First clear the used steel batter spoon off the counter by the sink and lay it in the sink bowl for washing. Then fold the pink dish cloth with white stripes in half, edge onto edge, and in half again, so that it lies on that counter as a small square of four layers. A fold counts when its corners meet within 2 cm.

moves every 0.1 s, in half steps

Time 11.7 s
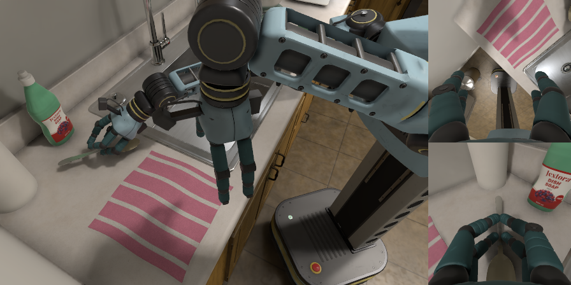C551 R429641362422556471465500594000t519494631i519507631m481510631r481491631e538615418 L507592315500600500473500596112t519566631i519434631m481434631r481566631e578564306

R522432505503498493500
R527426507504500488500
R531426509506500482500
R531430509506500480500
R531438509506500480500
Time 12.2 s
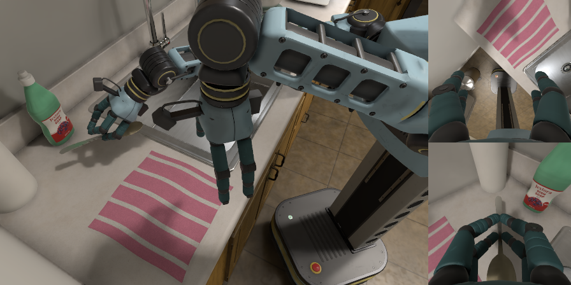C551 R434628364428564472464500593000t519494631i519507631m481510631r481491631e536609421 L507592315500600500473500596112t519566631i519434631m481434631r481566631e578564306

R526448508507500484500
R522460505506500487500
R515474502
R510484501
hold
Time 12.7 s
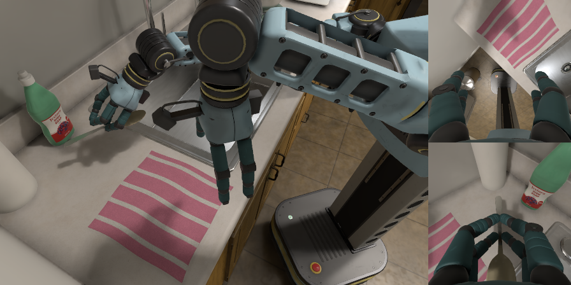C551 R437622365433569474464500593000t519494631i519507631m481510631r481491631e536604420 L507592315500600500473500596112t519566631i519434631m481434631r481566631e578564306

hold
hold
hold
hold
Re496486498
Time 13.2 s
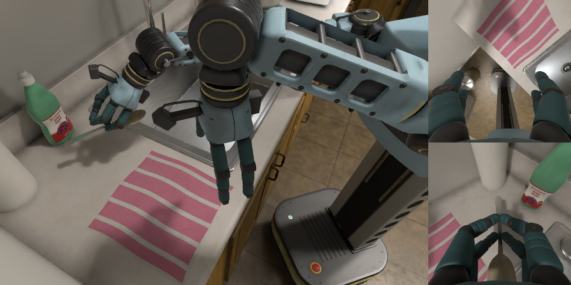C551 R437622364433569475464500593000t519494631i519507631m481510631r481491631e536604420 L507592315500600500473500596112t519566631i519434631m481434631r481566631e578564306

Re497474507
Re500458507
Re502454511
Re502446508 Le495506503
Re504438507
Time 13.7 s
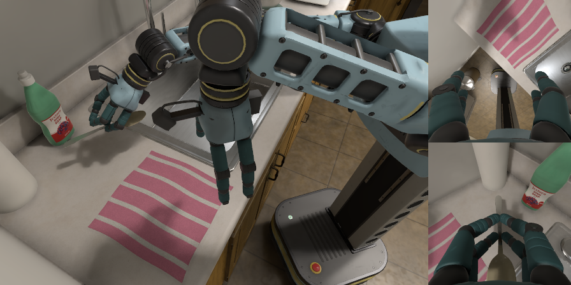C551 R437622364432569474464499593000t519494631i519507631m481510631r481491631e536598422 L507592315500600500473500596112t519566631i519434631m481434631r481566631e578564306

Re505442501
Re507446496
Re505454490
hold
hold
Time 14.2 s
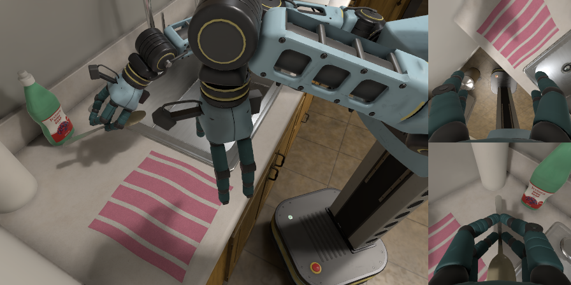C551 R437622364432569474464500593000t519494631i519507631m481510631r481491631e537587423 L507592315500600500473500596112t519566631i519434631m481434631r481566631e578564306

hold
hold
hold
R507498503 Lt500499500i500501500m500501500r500499500
R514498512e502490515 L506504499500492500500t500488500i500512500m500512500r500488500
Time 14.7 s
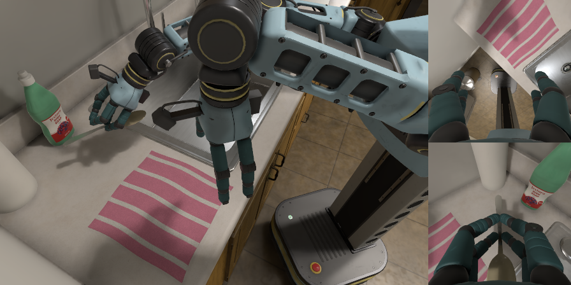C551 R437622365433569475464500593000t519494631i519507631m481510631r481491631e537587423 L507592315500600500473500596112t519565631i519435631m481435631r481565631e578564306

R528500527502502499500 L505508497500484500500
R545502547501502497500 L503514498500474500500t500489500i500511500m500511500r500489500
R563508565 L503518498500466500500t500489500i500511500m500511500r500489500
R576510580500502496500 L503522498500458500500t500489500i500511500m500511500r500489500
R586512588501504495500 L502524496500452500500t500489500i500511500m500511500r500489500
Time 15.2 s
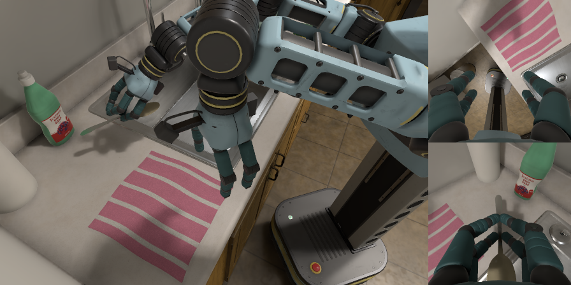C551 R446623375433570476466500594000t519494631i519507631m481510631r481491631e540582437 L506595314500600500455500589077t519545631i519453632m481453632r481547631e579564304

R592512594501504495500 L502524496500450500500t500489500i500511500m500511500r500489500
R593512596501504495500 L501524495501448502500t500489500i500511500m500511500r500489500
R594512597501504495500 L500526496501448502500t500490500i500511500m500511500r500489500
R594514597503504493500 L501526495500448500500t500495500i500505500m500505500r500495500
R594518597503504493500 L500526496500448500500t500497500i500505500m500505500r500495500e496510486
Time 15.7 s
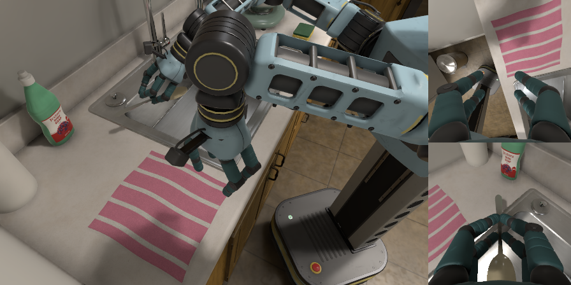C551 R462626394434572478468500595000t519494631i519507631m481510631r481491631e550582460 L506600314501600500427500569050t519532631i519466632m481466632r481534632e579563302

R590526595503504493500 L500526496498448501500t500497499i500505499m500505499r500495499e494512483
R588540592502504492500 L500526496498448501500t500491498i500513498m500513498r500487498
R582554586 L500526496500448500500t500497499i500504499m500504499r500496499
R573572575501504495500 L501524495500448500500t500502500i500499500m500499500r500501500
R563588565501504495500 L500524496501448502500
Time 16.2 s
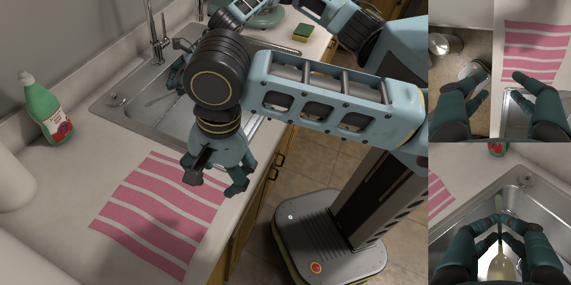C551 R476633409436574480470500595000t519494631i519507631m481510631r481491631e563590477 L505605313501600500410501543039t519528630i519473630m481473630r481527630e579565299

R550606552 L500526496501448502500t500503501
R537616538502502496500 L500526496500448500500
R526624524 L499526494500448500500
R517628513 L500526496500448500500
R511626507501502497500 L500526496500448500500e495514491
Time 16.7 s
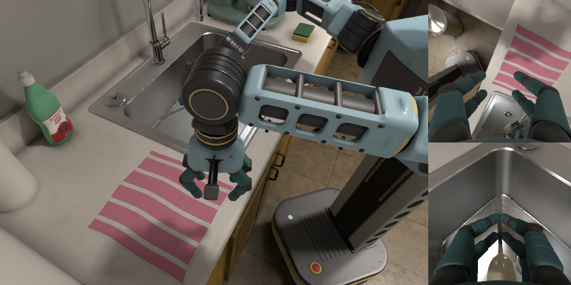C551 R483658417437576482472500596000t519494631i519507631m481510631r481491631e568597482 L504610313500600500400500507045t519531631i519470631m481470631r481530631e579565297

R508620502 L501524495500448500500e495516489
R505606501 L501524495500448500500e493518488
R504592500e474524483 L501524495500448500500e495514491
R504572500 L500526496500448500500e495512496
R504556500 L500526496500448500500e495510499
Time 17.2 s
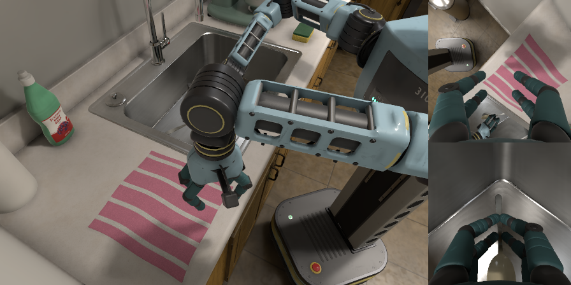C551 R483676418438576482472500596000t519494631i519507631m481510631r481491631e564601479 L503615312501600500403501476045t519531631i519470631m481470631r481530631e578567295

R504544500 L500524496500450500500e496510500
R503536498 L500522496500454500500e496514498
R503534498 L500518496501460502500e494516494
R503530498 L501516497501468502500e493516492
R502522499
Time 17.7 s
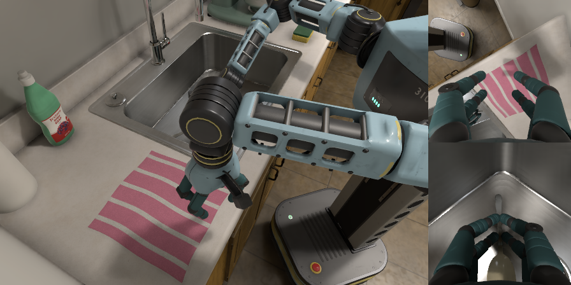C551 R483684418438576482472500596000t519494631i519507631m481510631r481491631e562603477 L503619311500600500414500449045t519531631i519470631m481470631r481530631e578569294

L503504498500488500500
R502504499502500499500
hold
hold
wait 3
L506498499
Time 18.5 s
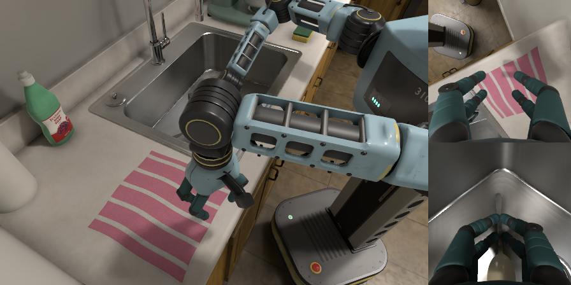C551 R483686418438577483472499596000t519494631i519507631m481510631r481491631e561604477 L503619311500600500417500444045t519531631i519470631m481470631r481530631e577570293

R501498497 L508498498
hold
hold
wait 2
R502500499
R502504499
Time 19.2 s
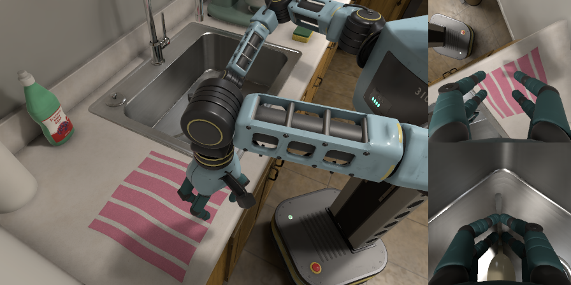C551 R483686417438577483472499596000t519494631i519507631m481510631r481491631e561604476 L503619311500600500417500444045t519531631i519470631m481470631r481530631e578569293

R502508499
R502512499
R502514499
R502514499
R502514499
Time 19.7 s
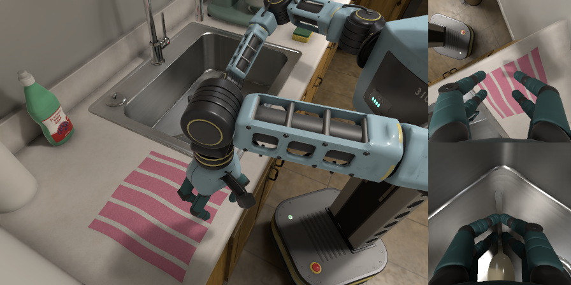C551 R483688418438577483473499596000t519494631i519507631m481510631r481491631e560605476 L503619311500600500417500444045t519531631i519470631m481470631r481530631e578569293

R503514498
R503514498
R503516501
R503516501
R502498499
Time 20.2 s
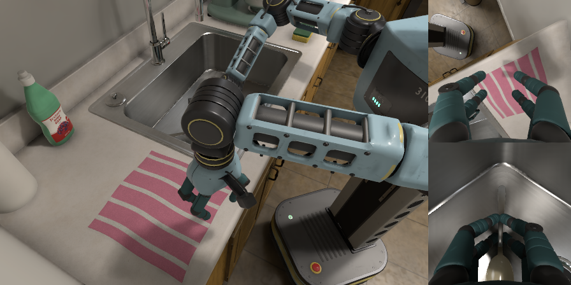C551 R483690418438576483472499596000t519494631i519507631m481508630r481493630e559606475 L503619311500600500417500444045t519531631i519470631m481470631r481530631e578569293

hold
hold
hold
hold
hold
R503496501
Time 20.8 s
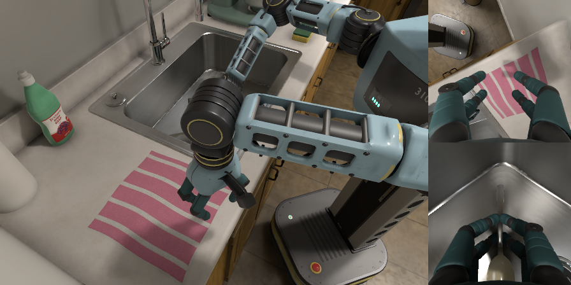C551 R483690417438577483472499596000t519494631i519507631m481507630r481493630e559606475 L503619311500600500417500444045t519531631i519470631m481470631r481530631e578569293

Rt500499500i500499499m500501500r500499500
Rt500492500i500507500m500507500r500493501
R502496499t500487501i500513501m500512501r500487502
Rt500487501i500513501m500512501r500487501
Rt500492500
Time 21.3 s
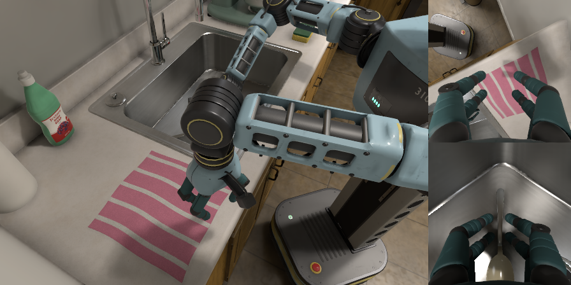C551 R483690418438577483473499596018t519482631i519517631m481517631r481483631e559606475 L503619311500600500417500444045t519531631i519470631m481470631r481530631e578569293

hold
hold
R503480498 L502504499500496500500
R503458498 L500508500500492500500
R502426499500502496500 L497512499501488502500
R502402499499504491500 L496516500501484502500
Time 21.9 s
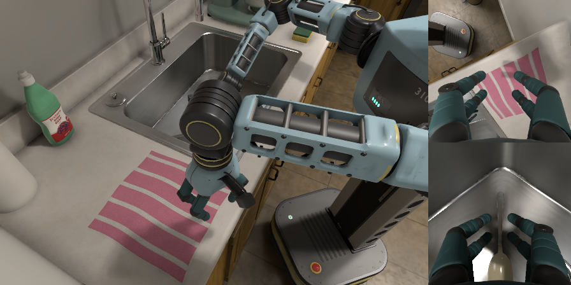C551 R483685417438577483473500596025t519479631i519521631m481521631r481479631e561604476 L503620311500600500419500442045t519531631i519470631m481470631r481530631e577570293

R500378500502508485500 L494520501501480502500
R501364497503510477500 L494524501501476502500
R501356495502512473500 L491528501501474502500
R502354492502512468500e488452488 L491528501501472502500
R499354479503514466500 L489530502501470502500
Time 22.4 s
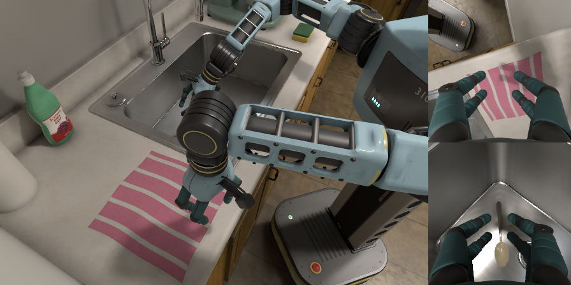C551 R483664418446583487479501598025t519479631i519521631m481521631r481479631e563597478 L501624312500600501427500432045t519531631i519470631m481470631r481530631e576572294

R496358463502514464500 L489530502502470503500
R493372434504516460500 L489530502502470503500e488526503
R488392407504516460500 L491528501502470503500
R484418381504516460500 L491530501501470502500
R482444366503516463500 L491534501501474502500
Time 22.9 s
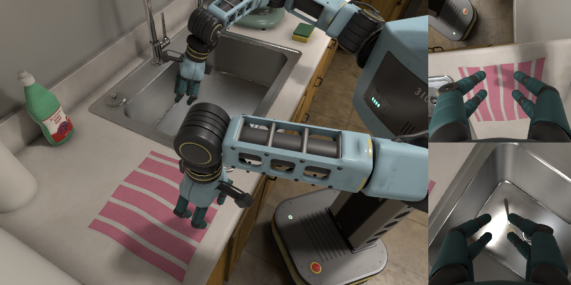C551 R481641409467594494489503599025t519479631i519521631m481521631r481479631e551586465 L498630312498600501442500419045t519531631i519470631m481470631r481530631e574576294

R481464357504516465500 L490540503501478502500
R483480356504516467500 L489546505501484502500
R482486359503514470500 L489546505
R485490367502512473500 L490544503501494502500
R487492386500510477500 L494540501
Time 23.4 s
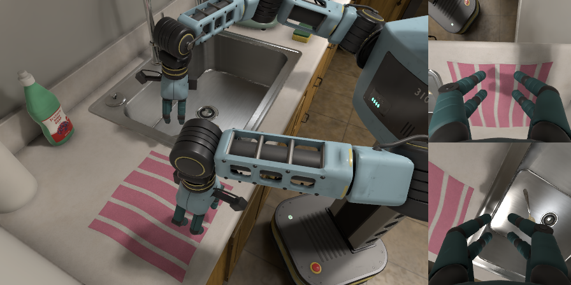C551 R478634380492600499500501600025t519479631i519521631m481521631r481479631e539583433 L495639313497600502453500412045t519531631i519470631m481470631r481530631e572580296

R491494412500508481500 L497536502500498500500
R496496444 L498526501
hold
hold
hold
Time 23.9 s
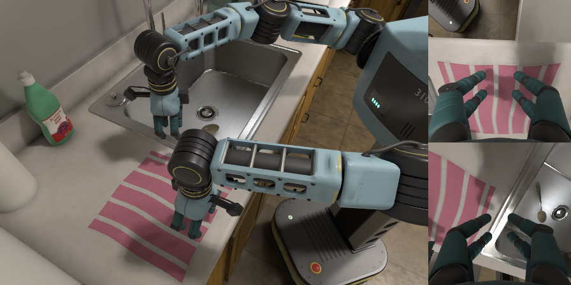C551 R476634369500600500504500600025t519479631i519521631m481521631r481479631e538585415 L494644313497600502454500411045t519531631i519470631m481470631r481530631e571584297

hold
hold
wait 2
R505500501
R507500503
hold
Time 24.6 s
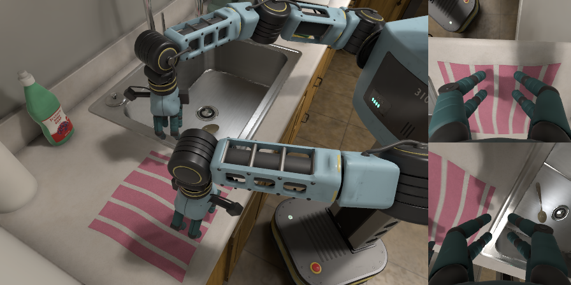C551 R477634369500600500504500600025t519479631i519521631m481521631r481479631e538585415 L494644313497600502453500411045t519531631i519470631m481470631r481530631e571584297

hold
hold
hold
L503506501501500502500
L499516503
L497526507502500503500
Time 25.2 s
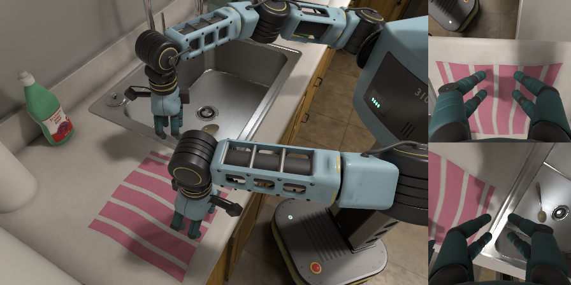C551 R477634369500600500504500600025t519479631i519521631m481521631r481479631e538585416 L494645314497600502453500411045t519531631i519470631m481470631r481530631e571584297

L497532507
L498532504
L501530502
L503522501
L503516501
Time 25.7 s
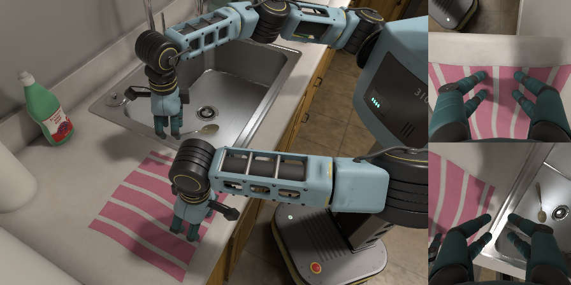C551 R477634369500600500504500600025t519479631i519521631m481521631r481479631e538585416 L493650314496600502453500412045t519531631i519470631m481470631r481530631e570587298

Lt500495500i500505500m500505500r500495500
L503508501
L503506501
L503504501t500495500i500504500m500505500r500495500
Lt500495500i500504500m500505500r500495500
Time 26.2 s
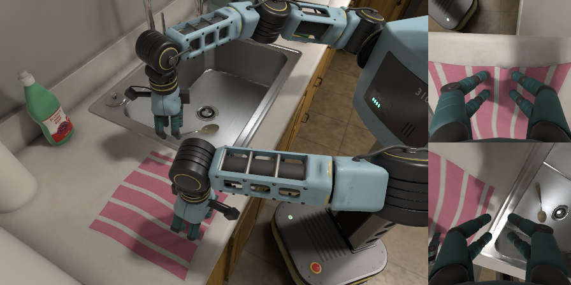C551 R477634369500600500504500600025t519479631i519521631m481521631r481479631e538585415 L493650314496600502453500411036t519526631i519474631m481476631r481524631e570587298

Lt500495500i500504500
L504504500t500495500i500504500m500504500r500496500
Lt500495500i500504500m500504500r500496500
Lt500495500i500504500m500504500r500496500
L503502498t500496500i500499500m500504500r500496500
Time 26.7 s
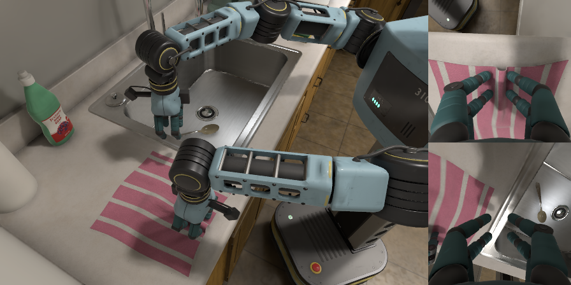C551 R477634369500600500504500600025t519479631i519521631m481521631r481479631e538585415 L493650315496600502453500411024t519518631i519478631m481482631r481518631e570587298

Lt500496500m500504500r500496500
Lt500496500m500504500r500496500
L504504500t500496500m500504500r500496500
Lt500496500m500504500r500496500
Lt500496500m500504500r500496500
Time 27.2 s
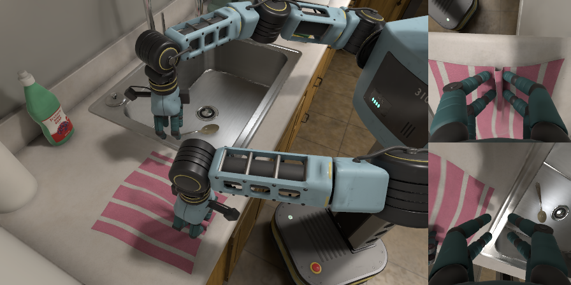C551 R477634369500600500504500600025t519479631i519521631m481521631r481479631e538585415 L493650314496600502453500412019t519512630i519477630m481487631r481513631e570587298

Lt500497501m500504500r500496500
L503502501t500497501m500499500r500501500
Lt500497501
Lt500496500
Lt500495500
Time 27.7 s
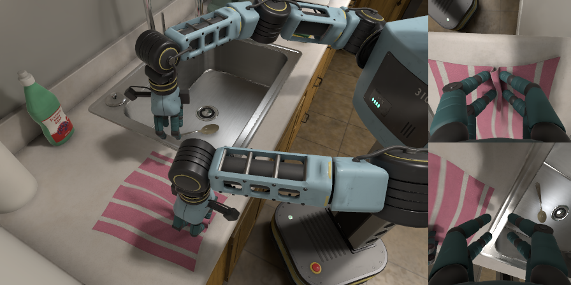C551 R477634369500600500504500600025t519479631i519521631m481521631r481479631e538585415 L492650314496600502453500411013t519506631i519477630m481487631r481513631e570587298

L505504501t500496500
Lt500496500
Lt500499500m500501500r500499500
Lt500492495i500516495m500516493r500484493
Lt500483489i500531487m500530483r500470483
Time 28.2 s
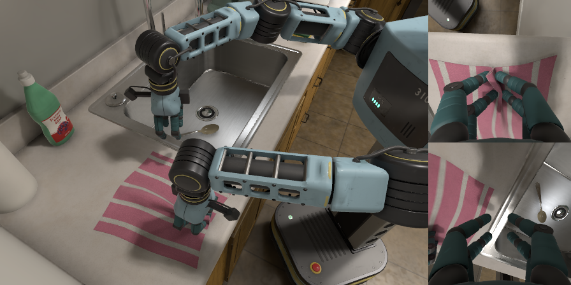C551 R477634369500600500504500600025t519479631i519521631m481521631r481479631e538585416 L493651315496600502453500412000t519499628i519482629m481492629r481508629e570587298

Lt500478484i500538479m500536474r500464474
Lr500467476
L503502498m500533476
hold
hold
hold
L504504500
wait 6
Rt500490500i500510500m500510500r500491500 L512498500
L524492502
Rr500492500 L537480503
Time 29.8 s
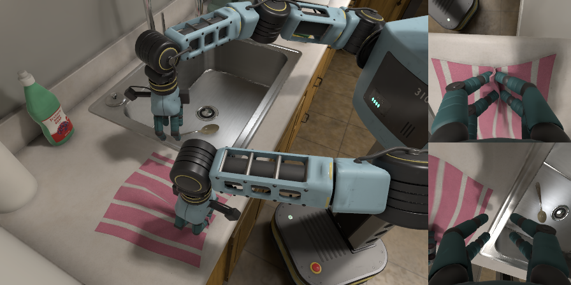C551 R477634369500600500504500600039t519472631i519527632m481527631r481473631e538585415 L493651315496600502453500411000t518499628i519483629m481493629r481507629e571586297

R505498497 L550466505
R511500487 L562460507500496500500
R518502472 L573462509499490498500
R527508451499502503500 L579472511501482497500
R534510433500502504500 L584482512500476496500
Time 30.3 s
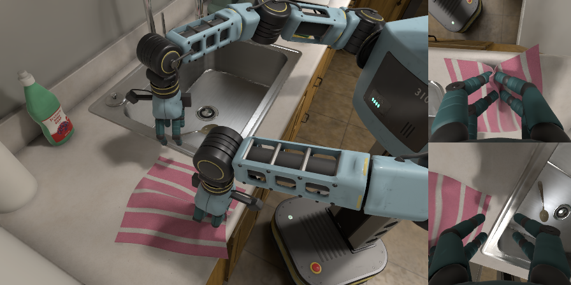C551 R478634366500600500504500600045t519469631i519531631m481531631r481470631e538585414 L504645316495600502457500410000t518499628i519483629m481493629r481507629e577575287

R543514416 L586492511500474496500
R547514404499500505500 L587498513500472496500e533470461
R550516397499500505500 L587500513500472496500e531476462
R552516393500500507500 L587502513500472496500
R552516393500502507500 L585504514500474496500
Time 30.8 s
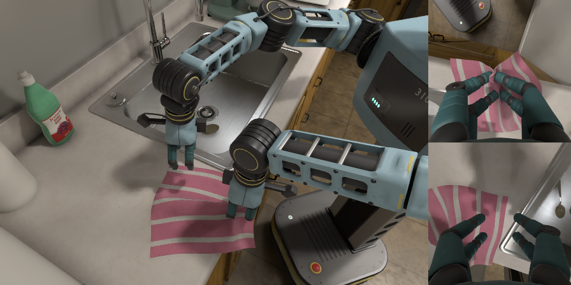C551 R486637348496600500505500600045t519469631i519531631m481531631r481470631e540586405 L520644319497600501473500404000t518499628i519483629m481493629r481507629e584567280

R553516395 L585508514500476496500
R550516402499502505500 L583510513500480496500
R547516408499500505500 L577510512500482496500
R538512423 L565510510500486496500
R531510439498500504500 L552508508
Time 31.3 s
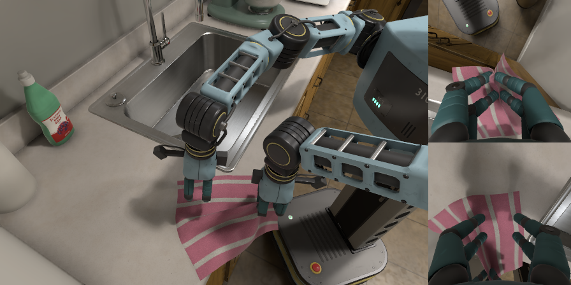C551 R495640331493600500506500600045t519469631i519531631m481531631r481470631e545588391 L534646321499600500486500401000t518499628i519483629m481493629r481507629e590562276

R519506463 L534506505501494497500
hold
R507500496
hold
L502498503
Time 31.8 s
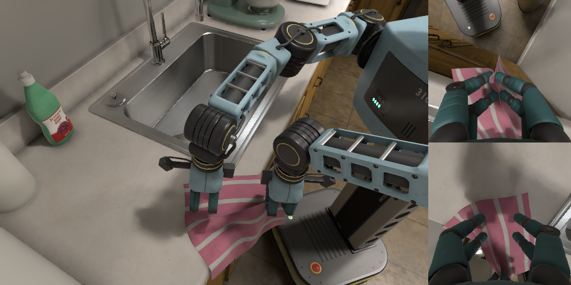C551 R498641324492600499506501600045t519469631i519531631m481531631r481470631e547589387 L539647322500600501489501401000t518499628i519483629m481493629r481507629e592562275

hold
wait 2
L500500504
R503500505 L499500505
hold
hold
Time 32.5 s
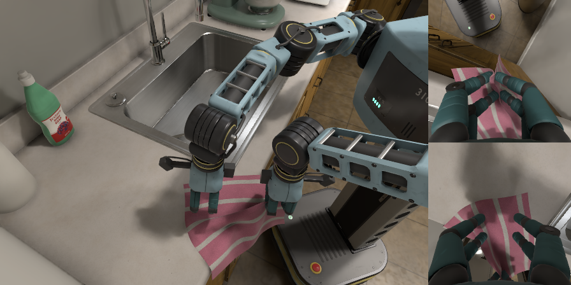C551 R498641324492600499506501600045t519469631i519531631m481531631r481470631e547589388 L539647322500600501489501401000t518499628i519483629m481493629r481507629e591562275

R502498503 L501498502
hold
hold
hold
R505518509500490496500
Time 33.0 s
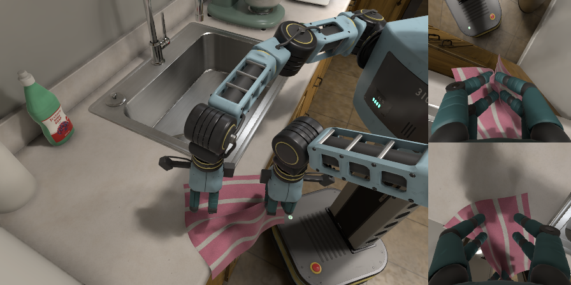C551 R498641324492600499506501600045t519469631i519531631m481531631r481470631e547589387 L539647322500600501489501401000t518499628i519483629m481493629r481507629e591562275

R507536515499482491500
R508546516500478488500
R507544515501482490500
R505536509500488493500
R506526506
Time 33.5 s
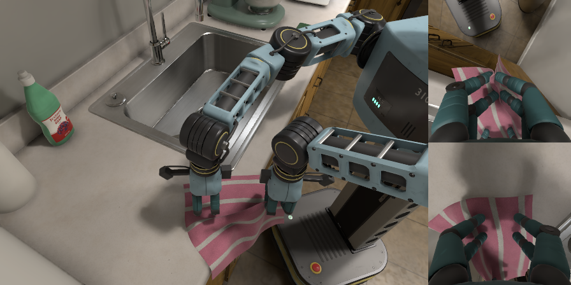C551 R498648326498600499495501600045t519469631i519531631m481531631r481470631e546593389 L538647322500600501489501401000t518499628i519483629m481493629r481507629e591562275

R506518506
R503508510500502500500
R504504519500508500500
R505502527500514500500e484488531
R507502535500518500500
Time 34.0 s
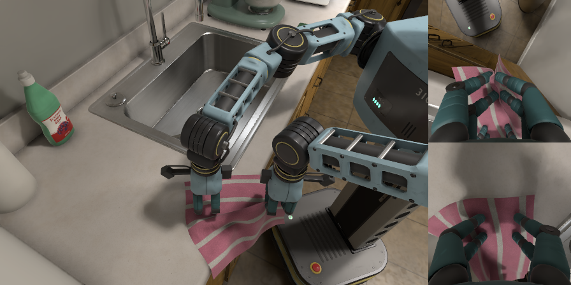C551 R499651328499600499498501600045t519469631i519530631m481530631r481470631e544593391 L539647322500600501489501401000t518499628i519483629m481493629r481507629e591562275

R510500540501522497500m500501500
R512500539501522497500
R513500537501520497500
R510500529501516497500
R508498521
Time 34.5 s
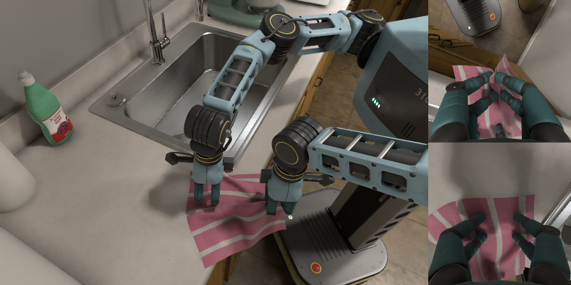C551 R500651335500600500511500599045t519469631i519530631m481530631r481469631e541590400 L539647322500600501489501401000t518499628i519483629m481493629r481507629e591562275

R505490511i500501499m500501500
R503480505500502500500
R503462501
R502450492i500500501
R504452472499492505500i500500501
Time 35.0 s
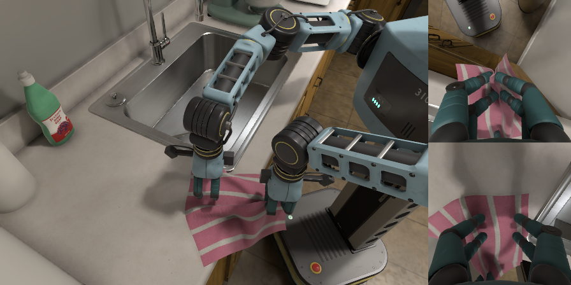C551 R500646335500600500512500599045t519469631i519531631m481531631r481469631e541588401 L539647322500600501489501401000t518499628i519483629m481493629r481507629e591562275

R505462450499484510500
R506476436500478512500
R505486434500478512500
R505492443499480510500
R504496456498484508500
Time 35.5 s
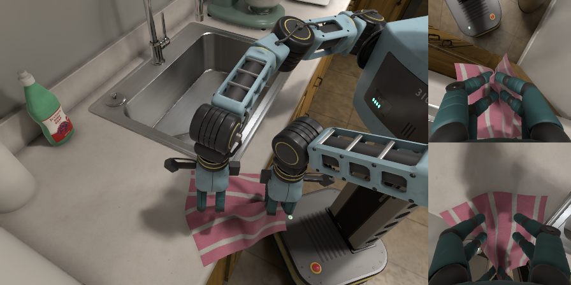C551 R501641325494600499501501600045t519469631i519531631m481531631r481469631e546588390 L539647322500600501489501401000t518499628i519483629m481493629r481507629e591562275

R504498472
hold
hold
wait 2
R502500503
R504514502
